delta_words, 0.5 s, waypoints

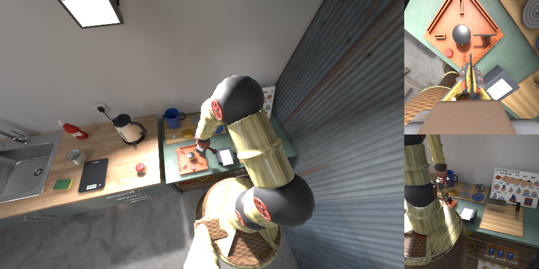R 12 884 345, 2 100 0, 52 -1 85, 3. Base. Camera 1895, 0 87 50, 100 0 0

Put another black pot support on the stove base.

R left 17 down 47 near 8 cw 2 close 3 B500500500
